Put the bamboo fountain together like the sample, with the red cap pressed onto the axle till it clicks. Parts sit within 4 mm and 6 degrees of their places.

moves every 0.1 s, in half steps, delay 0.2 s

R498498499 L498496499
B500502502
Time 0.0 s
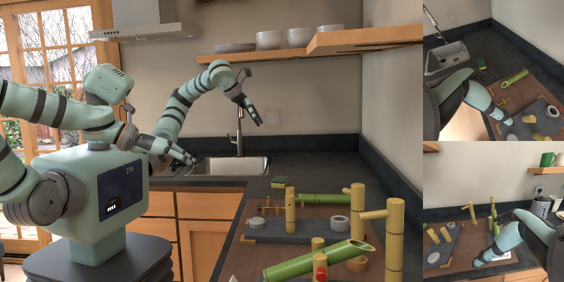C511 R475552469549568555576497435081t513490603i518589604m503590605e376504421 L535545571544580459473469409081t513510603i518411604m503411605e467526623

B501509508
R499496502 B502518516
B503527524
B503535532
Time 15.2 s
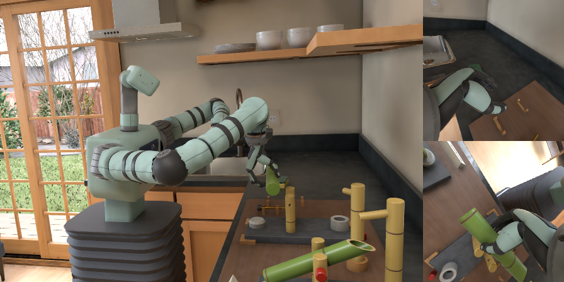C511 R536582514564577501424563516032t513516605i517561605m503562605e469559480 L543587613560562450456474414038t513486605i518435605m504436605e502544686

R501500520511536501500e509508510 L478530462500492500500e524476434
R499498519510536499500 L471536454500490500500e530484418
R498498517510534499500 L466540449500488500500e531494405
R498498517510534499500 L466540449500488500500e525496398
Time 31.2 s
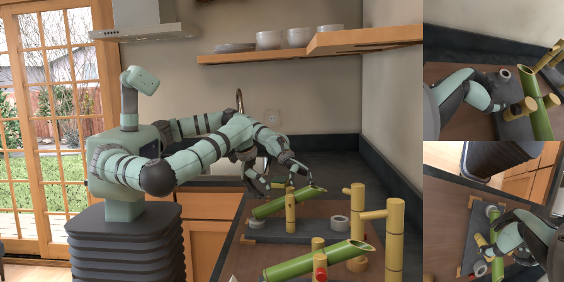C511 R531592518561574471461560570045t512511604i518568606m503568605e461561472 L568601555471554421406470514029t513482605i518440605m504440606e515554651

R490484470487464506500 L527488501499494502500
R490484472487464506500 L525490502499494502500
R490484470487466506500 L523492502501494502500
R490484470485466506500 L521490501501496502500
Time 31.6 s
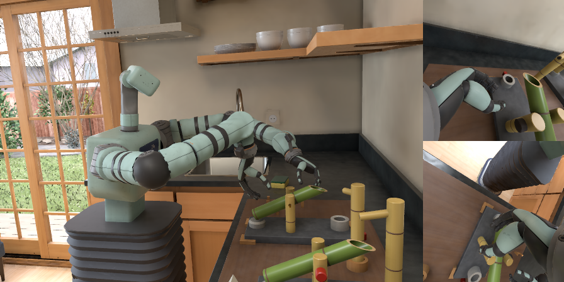C511 R529589512565574481442564551045t512511604i518568606m503568605e458556471 L575599555473553420406467510029t513482605i518440605m504440606e515556648

R490484470485466504500 L517490502501496502500
R490484472486466504500 L516492504501496502500
R490482470487464506500 L515492502501496502500
R489482468487464506500 L515492502
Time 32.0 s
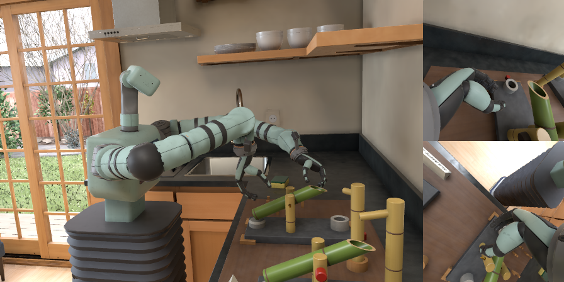C511 R527586505566575491429566527045t512511604i518568606m503568605e455550470 L579598555474553420406465507029t513482605i518440605m504440606e515557644

R489484468487466506500 L511494501498498501500
R489484468485466506500 L507494502498498501500
R489480466485464506500 L505494503500498500500
R488480464487464506500 L503494503
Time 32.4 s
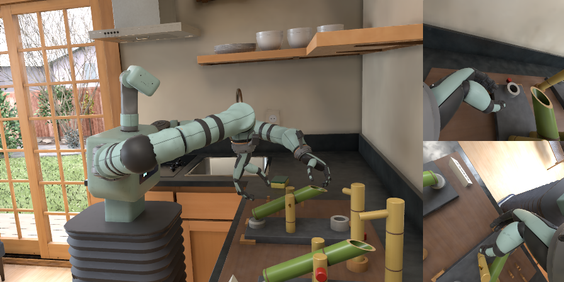C511 R526584498564577500423564504045t512511604i518568606m503568605e452546469 L583597555475553419407465506029t513482605i518440605m504440606e515559641

R488480462486466504500 L502494501
R487480460486466504500 L501494502
R488480464489472505500
R490482472491478504500 L499496502
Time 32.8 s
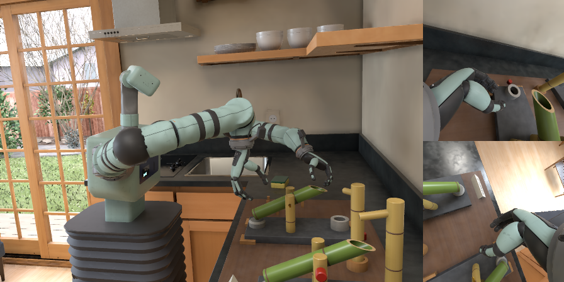C511 R523580490560579509424560477045t512511604i518568606m503568605e448542469 L584597555475553419407464505029t513482605i518440605m504440606e515559639

R493488483492486502500
R496492493 L499498502
R498496499498498501500
hold
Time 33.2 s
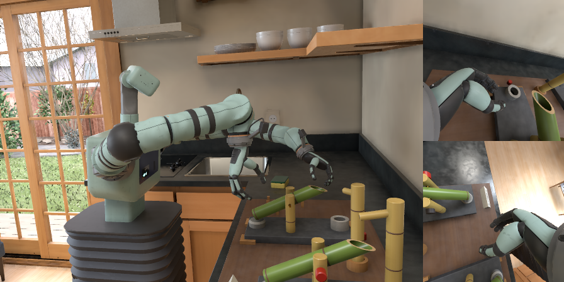C511 R522577484556582512427557462045t512511604i518568606m503568605e445538468 L585597555475553419407464505029t513482605i518440605m504440606e515560638

hold
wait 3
R499496504 L496496507
R500496506
hold
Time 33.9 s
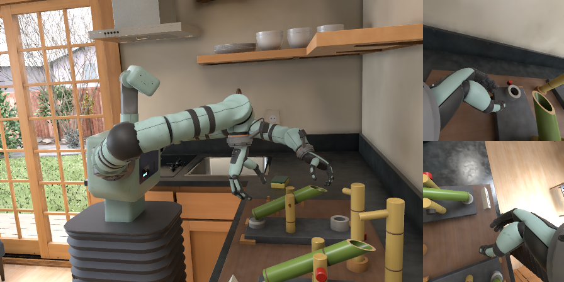C511 R522577484556582512427556462045t512511604i518568606m503568605e445538468 L585597555475553419407465505029t513482605i518440605m504440606e515559639

R497496503
hold
hold
B502503508
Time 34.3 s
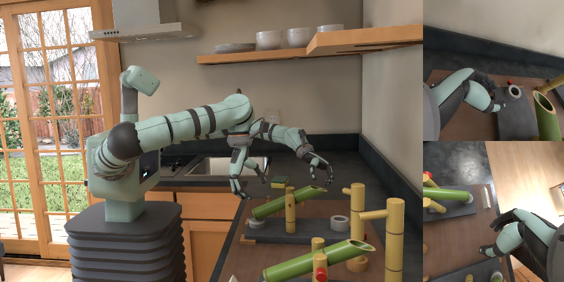C511 R522577484556582512427556462045t512511604i518568606m503568605e446538468 L585597555475553419407465505029t513482605i518440605m504440606e515559639

B506509521
B509515535
L503500512499498502500 B512521548
L503500512 B515525559
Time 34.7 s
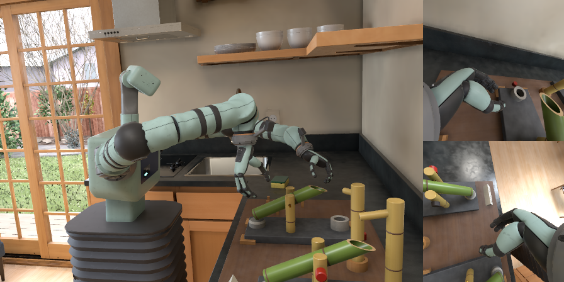C511 R530578493556582516429557458045t512511604i518568606m503568605e456538474 L589596567480554418406465499029t513482605i518440605m504440606e515560648

B517528566
B517530570
B517531571
B517530569
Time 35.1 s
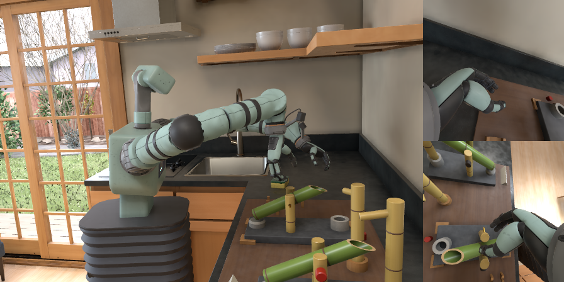C511 R554578524552582524437556446045t512511604i518568606m503568605e479538488 L600597608494553415408464483029t513482605i518440605m504440606e513560669

B516527564
B513523555
B511519544
B508513530
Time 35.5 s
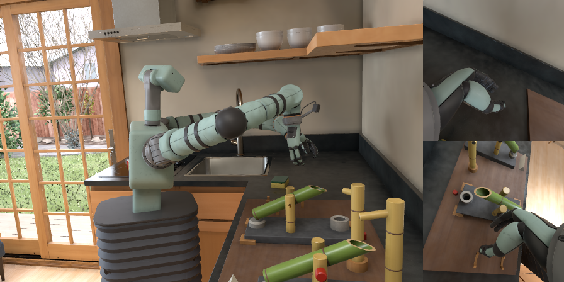C511 R576577570545582535450556434045t512511604i518568606m503568605e513538521 L601597661513553416414464464029t513482605i518440605m504440606e502559706

B504506516
hold
hold
hold
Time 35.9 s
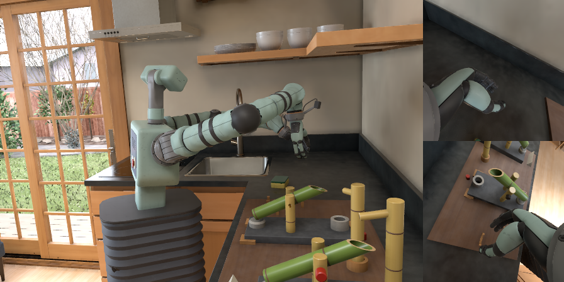C511 R579577583543582538454556431045t512511604i518568606m503568605e520538530 L600597675518552417416464459029t513482605i518440605m504440606e498559714

hold
hold
hold
hold
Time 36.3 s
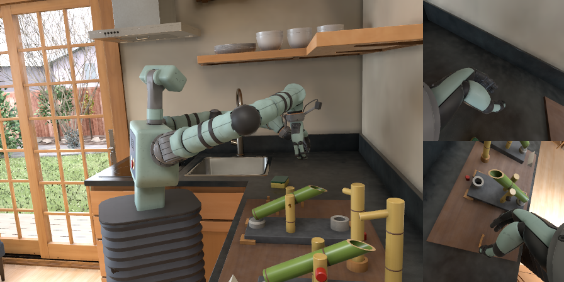C511 R579577581543582538454556431045t512511604i518568606m503568605e520538530 L600597673518553417416464459029t513482605i518440605m504440606e498559713

hold
hold
hold
Lt505498500i500495501m500499500
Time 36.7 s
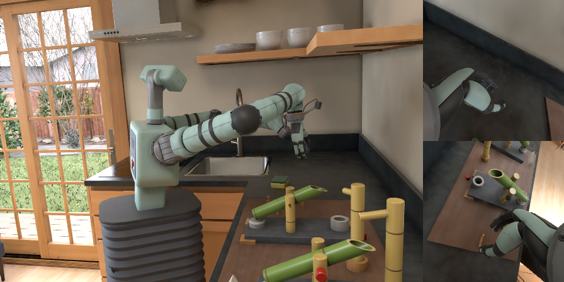C511 R579577581543582538454556431045t512511604i518568606m503568605e520538530 L600597674518553417416464459029t513482605i518440605m504440606e498559713

Lt526485497i501479499m500489503
Lt541468486i503459492m500470502
Lt539453472i504451482m500444488
Lt516446463i504462480m500445479
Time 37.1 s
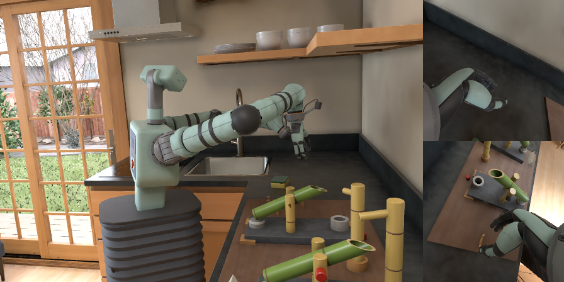C511 R579577581543582538454556431045t512511604i518568606m503568605e520538530 L600597674518553417416464459033t536470603i518421605m504428609e498559713

Lt492455467i502478483
Lt488475482i501494495m500487490
Lt491492495i499502502m500496497
Lt498506505i494522516m499520513
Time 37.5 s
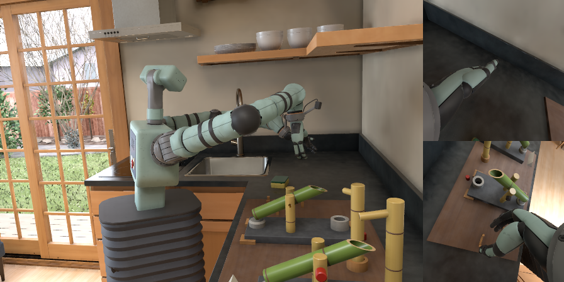C511 R579577581543582538454556431045t512511604i518568606m503568605e520538530 L600597674518553417416464459024t551415564i522383585m504375589e498559713

Lt495519510i492549522m500559513
Lt486531510i494566515m501584486
Lt475538501i498556505m502568462
Lt476533497i500532498m502533460
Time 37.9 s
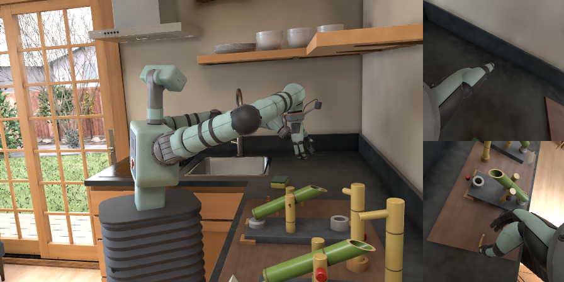C511 R579577581543582538454556431045t512511604i518568606m503568605e520538530 L600597674518553417416464459000t546424571i515413605m503412605e498559713

Lt482522495
Lt492509497i500503499
Rt500501500m500499500 Lt496503497i500502500
R503504489497494503500t500503500i500499500 Lt498502498i500504499
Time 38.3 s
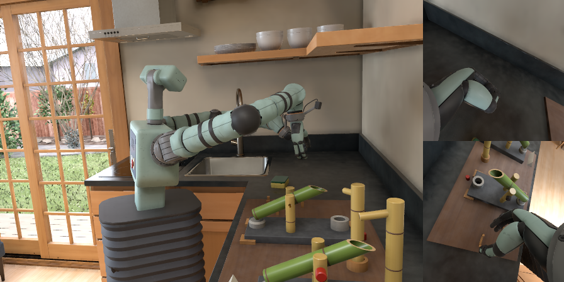C511 R579577581543582538454556431045t512511604i518568606m503568605e520538530 L600597674518553417416464459000t520461569i514457605m505463563e498559713

R513514472492484508500t501507499i500496499m500498499
R522522459489478511500t500502500i500499500m500499500 Li500502499
R525524454487474514500t500506499i500496499m500497499
R523524455486472516500t500498500i501500500m500499500
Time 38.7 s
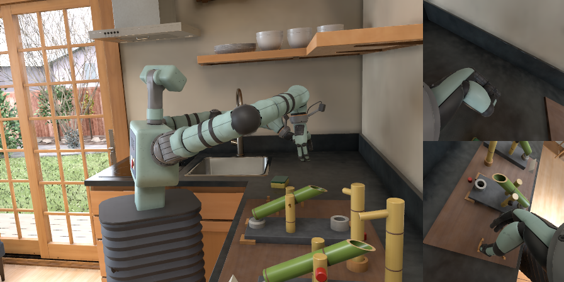C511 R582581576535586538459550424038t513515604i518566605m503566605e521539531 L600597674518553417416464459000t518463567i514460605m505463563e498559713

R522522459486470516500i500499500
R519520464485470514500i500501500 Li500499500
R517520464485472514500
R518520466485470514500 Li500499500
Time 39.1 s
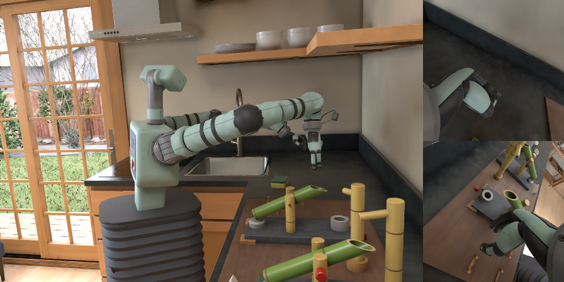C511 R587586567517592535470539413038t513515604i518565605m503565605e522538533 L600597674518553417416464459000t518463567i515462604m505463563e498559713

R518518466485470514500 Li500499500
R518516466485472514500 Li499497501
R517516469486472516500
R517518471486470516500
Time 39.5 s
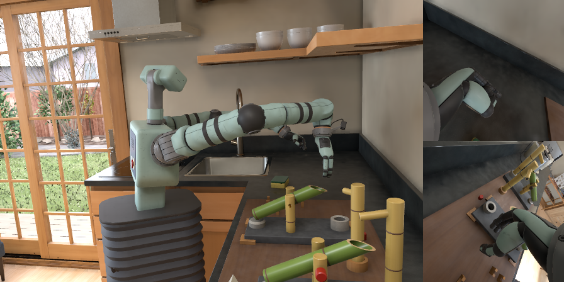C511 R591592558497597525489525404039t513514604i518565605m503565605e526539539 L600597674518553417416464459000t518463567i515462604m505463563e498559713

R517518471485470514500
R517518471485470514500
R515516471485470514500
R515516471485472514500
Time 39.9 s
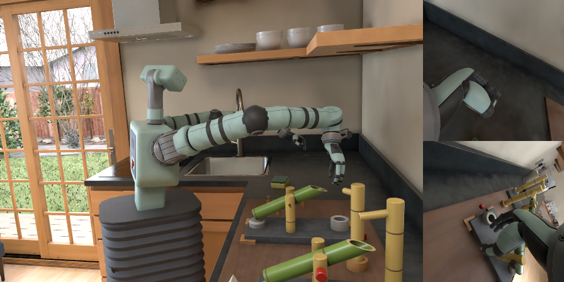C511 R595597551480597512509514401039t513514604i518565605m503565605e530542545 L600597674518553417416464459000t518463567i515461604m505463563e498559713

R515518469485472514500
R517520469485470514500
R517520469485470514500
R515520469485470514500
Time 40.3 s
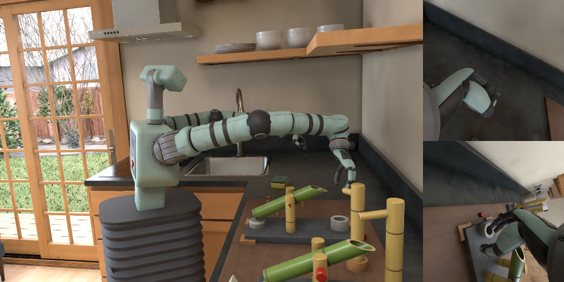C511 R599601544469595498526507404039t513514604i518565605m503565605e532545549 L600597674518553417416464459000t518463567i515461604m505463563e498559713

R515520469486472516500
R517520469488472516500
R516522465487470514500
R515526463485470514500
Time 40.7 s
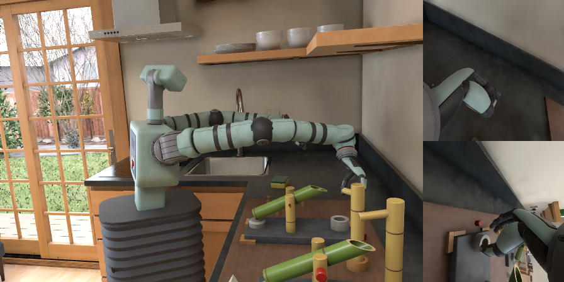C511 R604606535459589479549502413039t513514604i518565605m503565605e536554555 L600597674518553417416464459000t518463567i515461604m505463563e498559713

R516528460485470514500
R514532459485472514500
R510536460487474512500
R502534468490480509500
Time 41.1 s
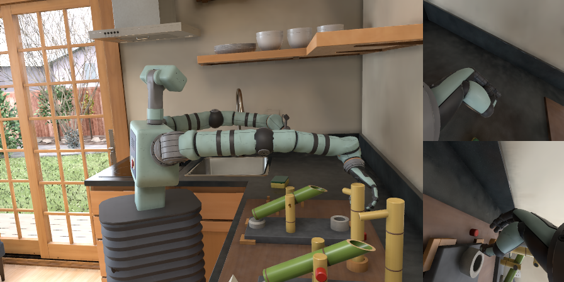C511 R608612527456582463565500424039t513514604i518565605m503565605e537561558 L600597674518553417416464459000t518463567i515461604m505463563e498559713

R493526481495490503500
R487516491498496501500
R486506495
R489500499
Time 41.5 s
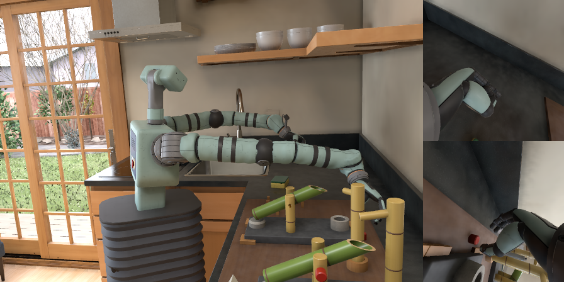C511 R609620520456576452574500432039t513514604i518565605m503565605e537570559 L600597674518553417416464459000t518463567i515461604m505463563e498559713

hold
R493496504
hold
hold
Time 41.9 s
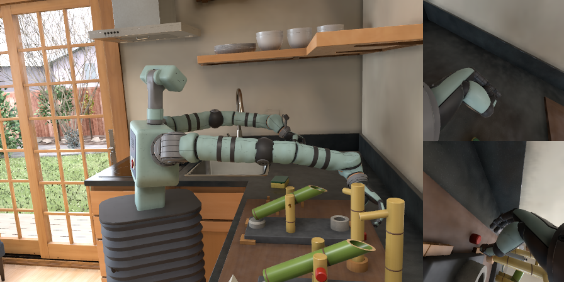C511 R609621520456576452574500432039t513514604i518565605m503565605e537570558 L600597674518553417416464459000t518463567i515461604m505463563e498559713

hold
R485508498
R480522495
R481526491
R483526490t500501500i500498500m500498500
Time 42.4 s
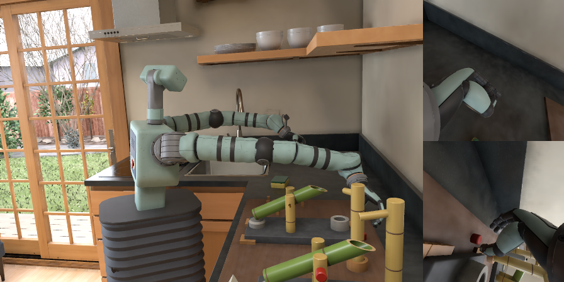C511 R608623519457576452574500432039t513514604i518565605m503565605e536568555 L600597674518553417416464459000t518463567i515461604m505463563e498559713

R486520493t500504500m500499500
R489512497t500501500m500499500
Rt500503500i500498500
R492498500t500499500i500499500
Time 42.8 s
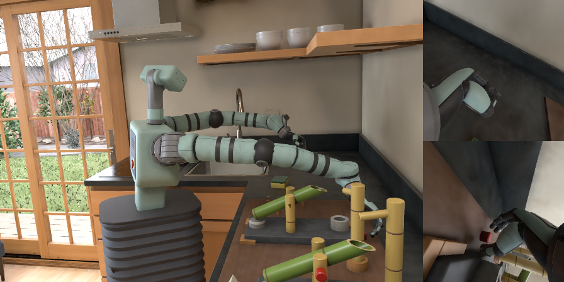C511 R605629517456576452574500432036t513515604i518564605m503564605e536570552 L600597674518553417416464459000t518463567i515461604m505463563e498559713

Rt500502500i500498500m500498500
R494494502t500504500i500496500m500496500
Ri500496500m500496500
Ri500496500m500496500
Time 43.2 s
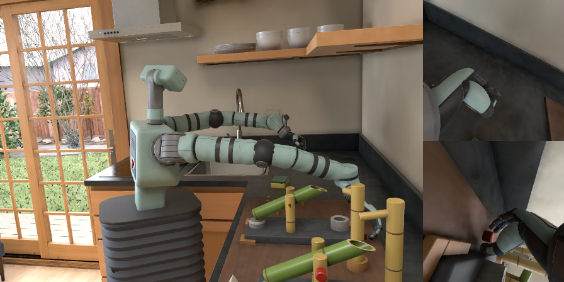C511 R605629517457577453574500432034t513516604i518562605m503563605e535570552 L600597674518553417416464459000t518463567i515461604m505463563e498559713

Rt500503500i500496500m500496500
Rt500503500i500496500m500496500
Ri500496500m500496500
Rt500503500i500496500m500496500
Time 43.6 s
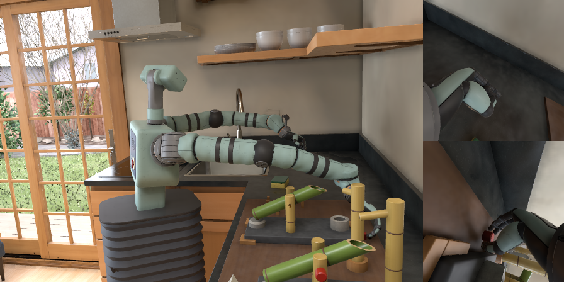C511 R605629517456577453574500432025t513520604i518557605m503558605e535570552 L600597674518553417416464459000t518463567i515461604m505463563e498559713

Rt500503500i500496500m500496500
Rt500499500i500499500m500496500
Ri500501500m500498500
Rt500504499i500497499m501500500
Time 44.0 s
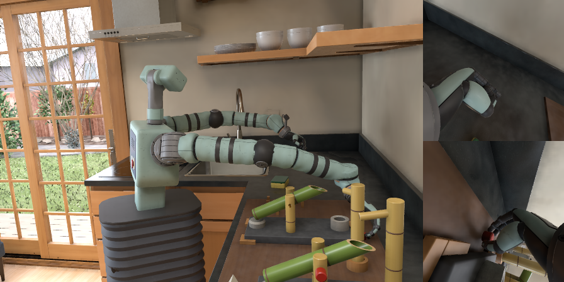C511 R605629517456577453574500432020t513522604i518554605m503555605e535570552 L600597674518553417416464459000t518463567i515461604m505463563e498559713

Rt500510498i500494498m500500499
hold
Rt500508499m500498499
Rt501506499m500497499
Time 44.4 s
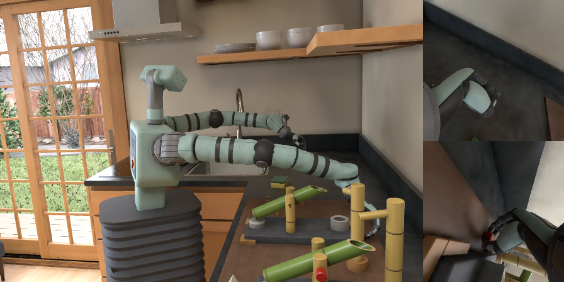C511 R605629517456577453574500432018t513523604i518552605m504554605e535570552 L600597674518553417416464459000t518463567i515461604m505463563e498559713

R494494502
R494486502
R494476502
R494464502
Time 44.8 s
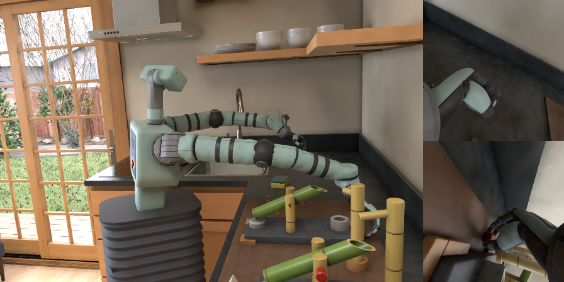C511 R605629517456577453574500432016t513524604i518552605m503554605e535570552 L600597674518553417416464459000t518463567i515461604m505463563e498559713

R492456502
R494458502
R494464502
R494476502
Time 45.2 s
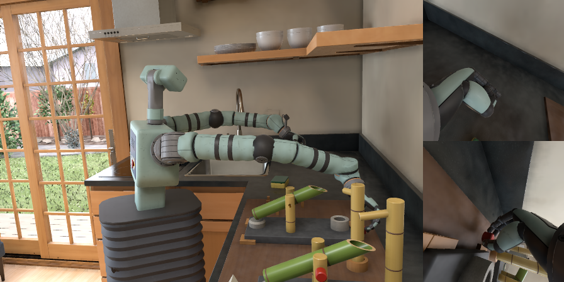C511 R605623517457577452574500433016t513524604i518552605m503554605e535564550 L600597674518553417416464459000t518463567i515461604m505463563e498559713

R494484502
hold
hold
hold
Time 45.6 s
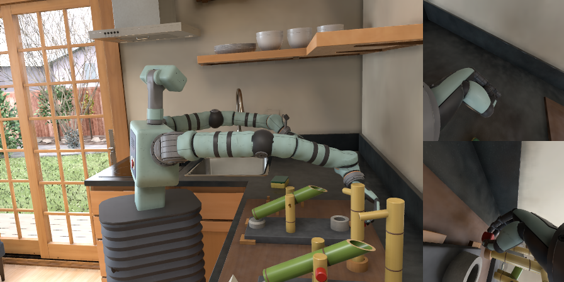C511 R605618517457577453574500432016t513524604i518552605m503554605e535561549 L600597674518553417416464459000t518463567i515461604m505463563e498559713

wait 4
R497476511504498499500
R498458525509498496500
R503452549516498492500
R508452568526496489500
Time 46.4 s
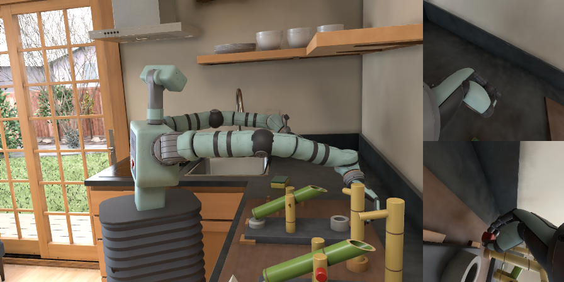C511 R605615519457578454574501433016t513524604i518552605m503554605e534557548 L600597674518553417416464459000t518463567i515461604m505463563e498559713

R506454579532494487500
R505456579534494487500t501508498m500497499
R502460576536494486500t501509498i499495499m500496499
R499464573536492486500t501510497i499494499e488486478
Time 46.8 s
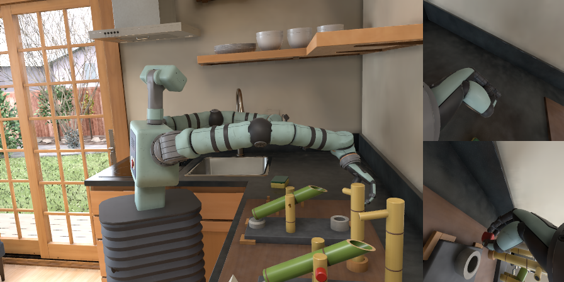C511 R608607534466589469577507437016t513524604i518552605m503554605e532548546 L600597674518553417416464459000t518463567i515461604m505463563e498559713

R494464570535492484500
R491466567535494484500
R488468565536494486500m501495498
R486472564538494486500
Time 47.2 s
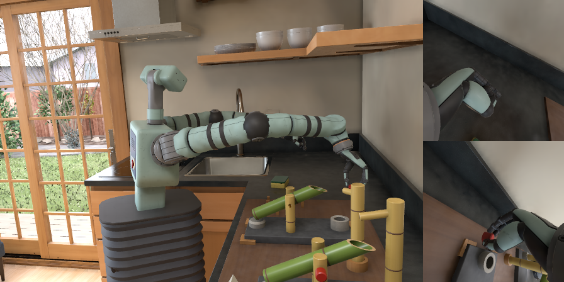C511 R608599551477597492582515444015t513525604i517552605m503554605e528544539 L600597674518553417416464459000t518463567i515461604m505463563e498559713

R482472563538494486500
R479472561536494486500
R477472562536492486500
R475474562536492486500
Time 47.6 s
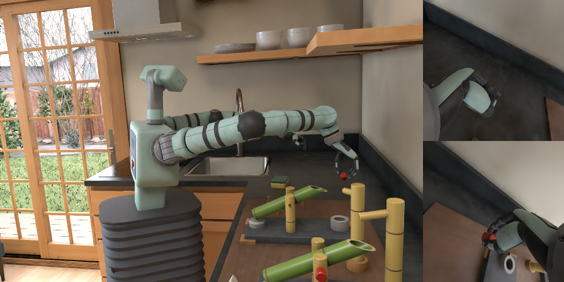C511 R606594565488598518586520453015t513524604i517551605m504553605e523544532 L600597674518553417416464459000t518463567i515461604m505463563e498559713

R471474563538494486500
R469476564538494486500
R467476565536492486500
R466474567536492486500
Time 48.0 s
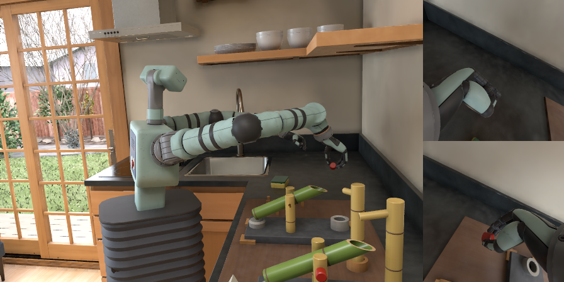C511 R602589578495592540590521462015t513524604i517551605m504553605e520545527 L600597674518553417416464459000t518463567i515461604m505463563e498559713

R463474572538494486500
R461474572536494486500
R461474570530494488500
R465476563526494489500
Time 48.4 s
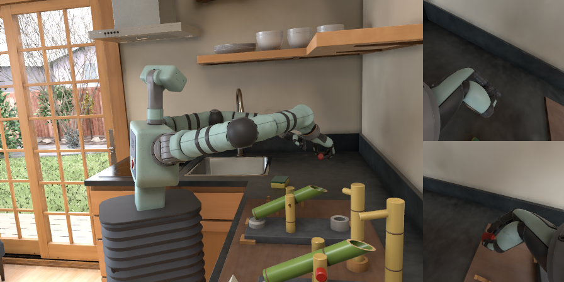C511 R594583596502576565594520473015t513524604i517551605m504553605e516547521 L600597674518553417416464459000t518463567i515461604m505463563e498559713

R472482549519496493500
R478488535512496497500
R487490520508498498500
R492494510
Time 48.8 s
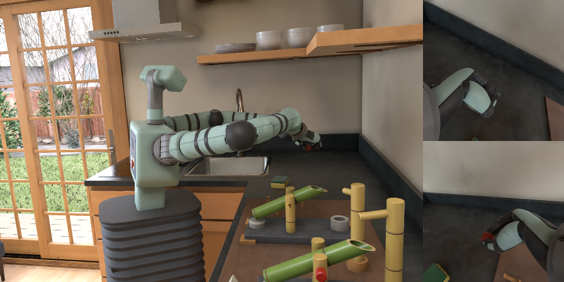C511 R587578608505564577596518480015t513524604i517551605m504553605e516549521 L600597674518553417416464459000t518463567i515461604m505463563e498559713

R495496505502500499500
hold
hold
hold
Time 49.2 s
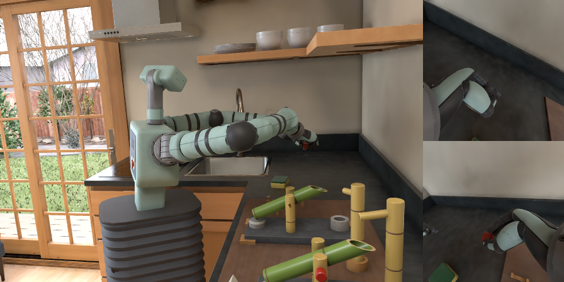C511 R586578610505561579596518481015t513524604i517551605m504553605e516549521 L600597674518553417416464459000t518463567i515461604m505463563e498559713

hold
hold
R498498501
hold
R498496501
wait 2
B499498500
B495494500
B489487500
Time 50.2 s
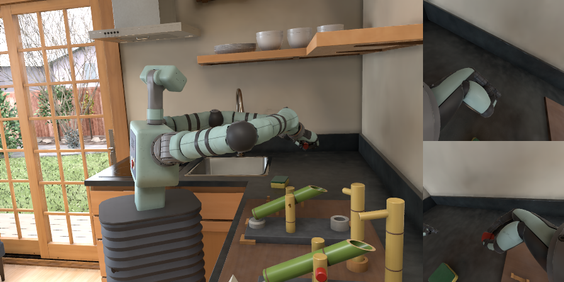C511 R587578610505561579596518481015t513524604i517551605m504553605e516549520 L600597674518553417416464459000t518463567i515461604m505463563e498559713

B484479500
B478472500
B473466500
B469461501
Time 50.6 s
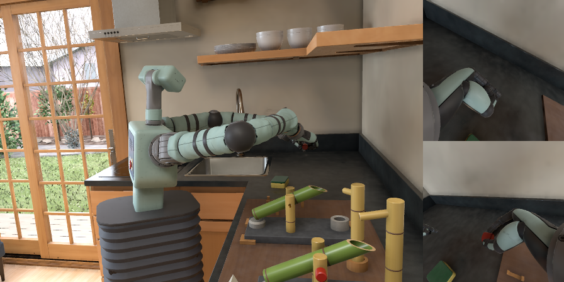C511 R584577603505562579596518481015t513524604i517551605m504553605e512549510 L597597667518552417416464459000t518463567i515461604m505463563e494559703

B466456501
B463452500
B460450500
B458447500
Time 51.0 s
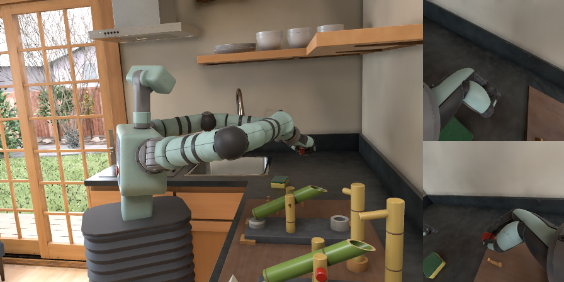C511 R575577581504561579597518481015t513524604i517551605m504553605e503549488 L588597645518553417417464459000t518463567i515461604m505463563e485559681

B458446500
B458446500
B458447500
B459448501
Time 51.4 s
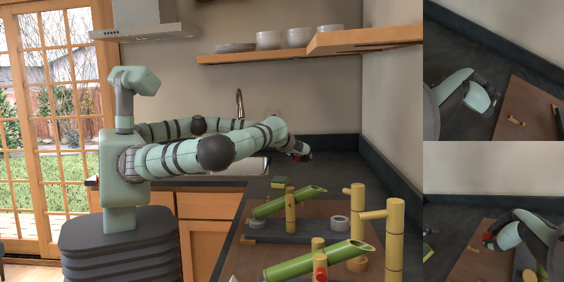C511 R564577553504561579597518481015t513524604i517551605m504553605e493549460 L577596617518553417416464458000t518463567i515461604m505463563e475559653

B462452501
B465455500
B468459500
B472465500
